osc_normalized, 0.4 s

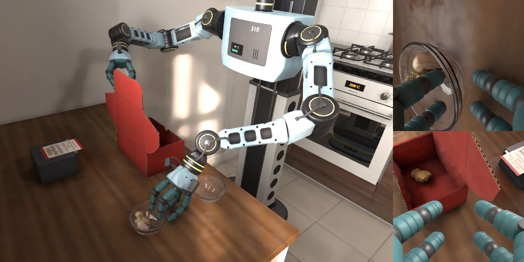R 511 -251 214, 32 63 -71, 89 -46 0, 31, tips 19 -23 132, 19 24 131, -19 24 131, -19 -24 131. L 644 243 32, 65 0 -76, -76 0 -65, 26, tips 19 21 131, 19 -22 131, -19 -21 131, -19 21 131. Base. Camera 949 720 588, -57 -67 -48, -78 62 6

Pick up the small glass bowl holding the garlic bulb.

[0.000, 0.000, 0.000, 0.000, 0.000, 0.000, 0.44, 0.000, 0.000, 0.000, 0.000, 0.000, 0.000, 0.000, 0.000, 0.000, 0.000, 0.000, 0.000, 0.000, 0.000, 0.000, 0.000, 0.000, 0.000, 0.74, 0.000, -0.027, 0.000, 0.000, 0.024, 0.000, 0.000, 0.031, 0.000, 0.000, -0.030, 0.000, 0.000, 0.000, 0.000]
